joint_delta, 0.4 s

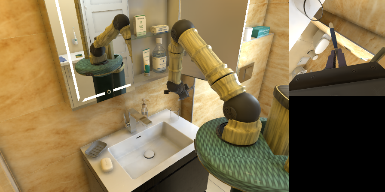R joints 52 51 -7 116 65 -46 -141, 216 -530 237, -34 -76 -56, 41 -65 63, 9. Torso joints 934. Camera 282 616 809, 16 -87 -46, -99 -15 -5

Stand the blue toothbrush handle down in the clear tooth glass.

R474510482496458501371498
